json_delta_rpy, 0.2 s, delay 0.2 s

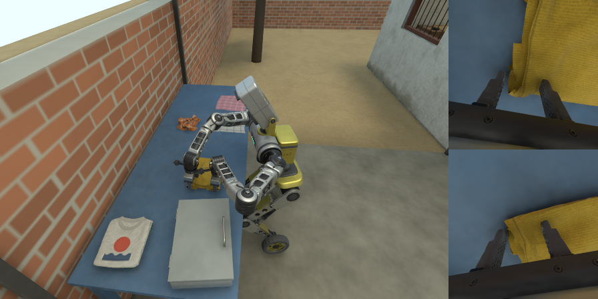R 480 109 27, 8 -13 -99, -27 -96 11, 54. L 343 149 27, 8 -13 -99, -27 -96 10, 54. Base. Camera 376 1002 1013, -8 -76 -65, -99 11 -1

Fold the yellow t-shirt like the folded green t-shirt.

{"right": {"position": {"x": 0.4, "y": 0.8, "z": -4.7}}, "left": {"position": {"x": 1.4, "y": -0.4, "z": -4.9}}}
